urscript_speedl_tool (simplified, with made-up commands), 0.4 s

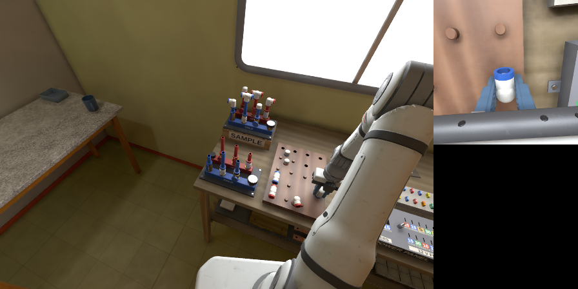R 423 725 424, -1 100 0, 92 0 -38, 24. Base. Camera 743, 0 72 70, 100 0 0

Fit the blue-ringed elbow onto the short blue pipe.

speedl(in_tool([0.000, -0.006, -0.052, 0.00, 0.00, -0.04]), a=5)
rq_move(255)
set_base([0.000, 0.000, 0.000])
